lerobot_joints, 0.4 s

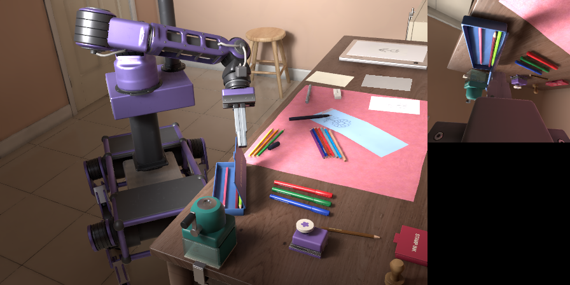R joints -156 -69 -100 122 -120 90 -63, 524 187 94, 71 -19 -68, 25 97 0, 0. Torso joints 13. Camera 1413 -106 634, -84 21 -50, 28 96 -7
{"j1.pos": -156.5, "j2.pos": -68.7, "j3.pos": -100.1, "j4.pos": 122.4, "j5.pos": -120.2, "j6.pos": 90.2, "j7.pos": -63.0, "grip.pos": 0, "t1.pos": 13.2}

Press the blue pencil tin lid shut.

{"j1.pos": -155.8, "j2.pos": -68.6, "j3.pos": -100.1, "j4.pos": 122.8, "j5.pos": -120.3, "j6.pos": 90.2, "j7.pos": -62.7, "grip.pos": 0, "t1.pos": 13.3}
